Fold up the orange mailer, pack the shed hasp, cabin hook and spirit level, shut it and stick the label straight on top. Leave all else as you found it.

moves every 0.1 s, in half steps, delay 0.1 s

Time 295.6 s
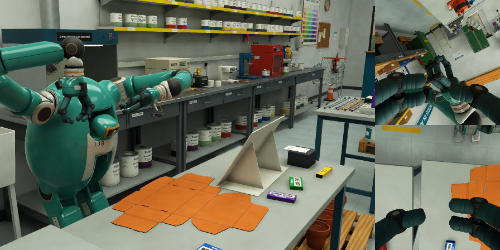C514 R411571547499600500547500589026t500478630i512521631m488521631e339529539 L447559577434516427558450436026t500522630i512479630m488479630e494549694

L608488478506436533500e503492537
L610504490511438526500e502490535
L604508500514440518500e500484530
L596514511520442512500e498480526
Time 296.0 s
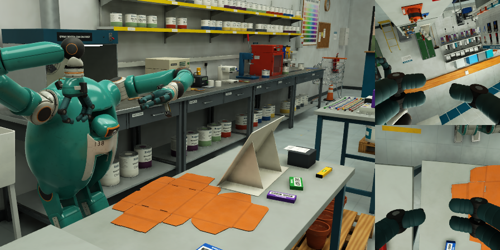C514 R411571547499600500547500589026t500478630i512521631m488521631e339529539 L471556571471507405591471470026t500522630i512479630m488479630e495548701

L583514520524446512500e497478520
L567516528531452516500e494476514
L545516531533458524500e495478507
L524512528532468531500e494480501
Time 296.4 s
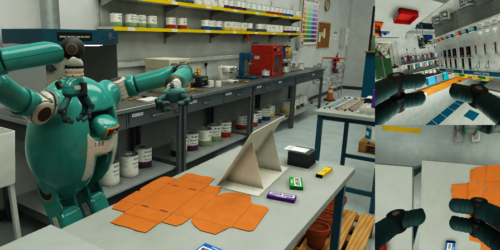C514 R411571547500600500547500589026t500478630i512521631m488521631e339529539 L490560575508523403599483504026t500522630i512479630m488479630e494543706

L504516525530476536500e495486496
L487510523525480539500e495484494
L474518525527484542500e497492490
L466512527528488544500e496490493
